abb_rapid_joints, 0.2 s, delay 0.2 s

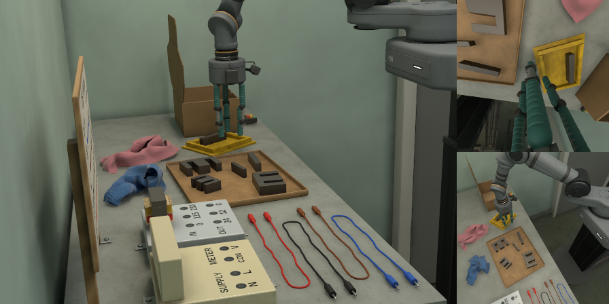R joints 41 -6 56 101 -6 27 -103, 493 -324 71, 1 0 -100, 86 -51 1, 46. Torso joints 875. Camera 809 1336 537, -17 -94 -30, -98 20 -5
MoveAbsJ [41.0,-5.6,55.6,100.8,-5.9,26.9,-102.7], vmax, fine, tool0;
g_MoveTo 45.8;
Set_torso [875.2];

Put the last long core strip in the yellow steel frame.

MoveAbsJ [37.6,-13.1,50.0,120.1,-2.3,12.0,-111.1], vmax, fine, tool0;
